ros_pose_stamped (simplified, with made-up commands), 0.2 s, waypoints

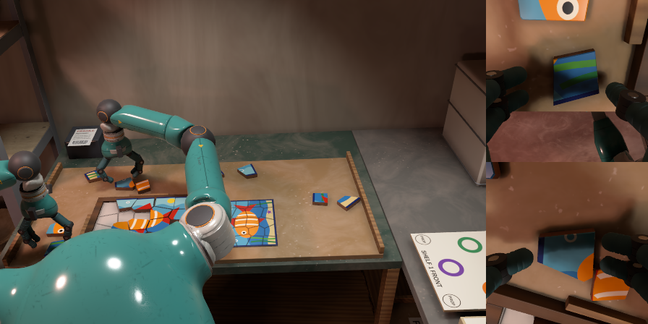R 646 -108 45, 1 1 -100, 9 -100 -1, 57, tips 0 -38 136, 12 37 137, -12 37 137. L 417 116 55, -1 0 -100, -39 -92 1, 70, tips 0 44 144, 12 -43 146, -12 -43 145. Base. Camera -664 -50 900, 79 -28 -55, -36 -93 -4
right_pose: {position: {x: 0.6462, y: -0.1081, z: 0.0451}, orientation: {x: -0.999, y: -0.047, z: -0.007, w: 0.005}}
right_gripper: {position: 0.0573}
right_thumb: {thumb_x: 0.0000, thumb_y: -0.0378, thumb_z: 0.1359}
right_index: {index_x: 0.0115, index_y: 0.0366, index_z: 0.1367}
right_middle: {middle_x: -0.0115, middle_y: 0.0365, middle_z: 0.1367}
left_pose: {position: {x: 0.4168, y: 0.1161, z: 0.0552}, orientation: {x: 0.980, y: -0.201, z: -0.004, w: 0.003}}
left_gripper: {position: 0.0704}
left_thumb: {thumb_x: 0.0000, thumb_y: 0.0443, thumb_z: 0.1443}
left_index: {index_x: 0.0115, index_y: -0.0433, index_z: 0.1455}
left_middle: {middle_x: -0.0115, middle_y: -0.0432, middle_z: 0.1453}
base: {forward: 0.0000, left: 0.0000, turn_left: 0.000}

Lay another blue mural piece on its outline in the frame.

right_pose: {position: {x: 0.6476, y: -0.1069, z: 0.0328}, orientation: {x: -0.999, y: -0.042, z: -0.006, w: 0.005}}
right_gripper: {position: 0.0570}
right_thumb: {thumb_x: 0.0000, thumb_y: -0.0379, thumb_z: 0.1359}
right_index: {index_x: 0.0115, index_y: 0.0363, index_z: 0.1368}
right_middle: {middle_x: -0.0115, middle_y: 0.0362, middle_z: 0.1370}
left_gripper: {position: 0.0700}
left_index: {index_x: 0.0115, index_y: -0.0432, index_z: 0.1448}
left_middle: {middle_x: -0.0115, middle_y: -0.0422, middle_z: 0.1451}
base: {forward: 0.0000, left: -0.0001, turn_left: 0.000}
